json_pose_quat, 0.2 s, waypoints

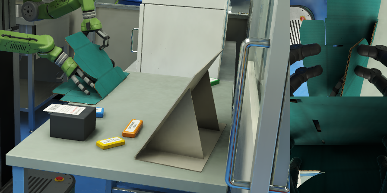R 376 -91 828, 81 10 -58, -12 99 0, 126, tips 18 -75 146, 18 75 146, -18 74 147, -18 -74 147. L 306 148 921, 21 0 -98, 98 1 21, 48, tips 18 32 131, 18 -32 130, -18 -32 130, -18 33 131. Base. Camera 932 -1877 1342, -18 94 -29, 98 20 6
{"right": {"position": [0.376, -0.091, 0.828], "rotation": [0.460, -0.051, 0.886, 0.027], "gripper": 0.126, "thumb": [0.018, -0.075, 0.146], "index": [0.018, 0.075, 0.146], "middle": [-0.018, 0.074, 0.147], "ring": [-0.018, -0.074, 0.147]}, "left": {"position": [0.306, 0.148, 0.921], "rotation": [0.077, 0.700, 0.706, 0.075], "gripper": 0.048, "thumb": [0.018, 0.032, 0.131], "index": [0.018, -0.032, 0.130], "middle": [-0.018, -0.032, 0.130], "ring": [-0.018, 0.033, 0.131]}, "base": [0.000, 0.000, 0.000]}

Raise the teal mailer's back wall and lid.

{"right": {"position": [0.374, -0.093, 0.818], "rotation": [0.455, -0.050, 0.889, 0.028], "gripper": 0.120, "thumb": [0.023, -0.064, 0.150], "index": [0.018, 0.067, 0.149], "ring": [-0.018, -0.073, 0.147]}, "left": {"position": [0.341, 0.150, 0.953], "rotation": [0.076, 0.699, 0.708, 0.074], "thumb": [0.018, 0.032, 0.130], "index": [0.018, -0.033, 0.131], "middle": [-0.018, -0.033, 0.131], "ring": [-0.018, 0.032, 0.131]}}
